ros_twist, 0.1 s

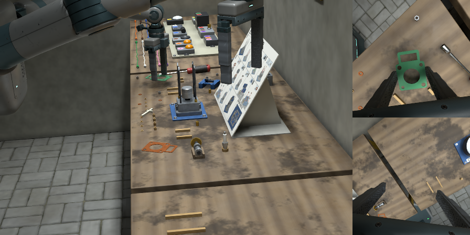R 732 -403 348, 0 0 -100, -64 -77 0, 128. L 559 630 40, 0 0 -100, 53 85 0, 71. Base. Camera 515 -1672 734, 4 93 -36, 100 -7 -6

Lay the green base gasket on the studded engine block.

right_twist: {linear: {x: -0.003, y: -0.003, z: 0.001}, angular: {x: 0.00, y: 0.00, z: 0.00}}
right_gripper: {position: 0.128}
left_twist: {linear: {x: 0.044, y: -0.181, z: 0.191}, angular: {x: 0.00, y: -0.02, z: -0.62}}
left_gripper: {position: 0.068}
cmd_vel: {linear: {x: 0.000, y: 0.000}, angular: {z: 0.00}}
